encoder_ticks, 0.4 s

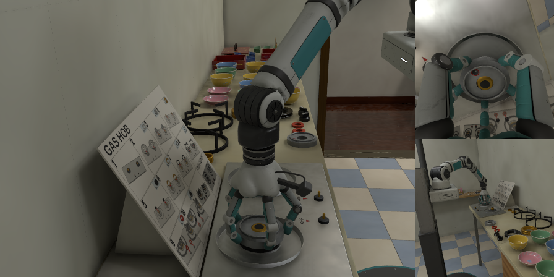R joints -48 71 58 0 52 47, 518 512 43, 0 -1 -100, 100 3 -1, 88, tips 0 -52 146, 50 -16 146, 31 42 146, -30 42 146, -49 -16 146. Torso joints 840. Base. Camera 505 1265 521, 13 -93 -35, -99 -13 -4
1500,2860,2702,2046,2634,2579,88,0,-52,146,50,-16,146,31,42,146,-30,42,146,-49,-16,146,840,0,0,2048

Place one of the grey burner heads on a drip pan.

1499,2872,2693,2046,2631,2580,74,0,-32,141,21,-10,139,16,18,139,-14,19,139,-22,-7,138,840,0,0,2048
